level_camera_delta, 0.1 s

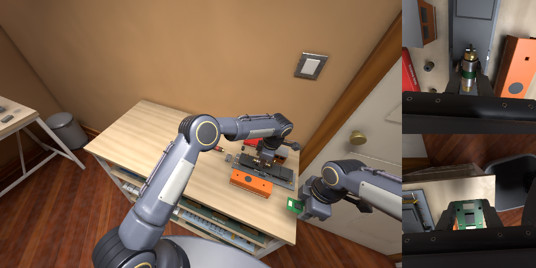R 337 567 199, 0 100 0, -42 0 -91, 45. L 273 616 420, 0 100 0, -43 0 -91, 24. Base. Camera 683, 0 72 69, 100 0 0

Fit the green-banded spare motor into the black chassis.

R500500501500500500492 L500498500500500500476 B500500500
